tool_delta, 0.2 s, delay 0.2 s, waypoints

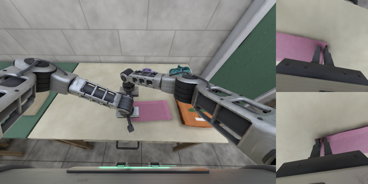R -51 531 326, 1 99 -17, 100 -1 2, 13. L -51 531 225, 1 98 17, -100 1 -2, 13. Base. Head 0 52. Camera 1335, 0 79 62, 100 0 0

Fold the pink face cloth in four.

R500487498501500500513 L500512500499500500513 B500500500 E499500
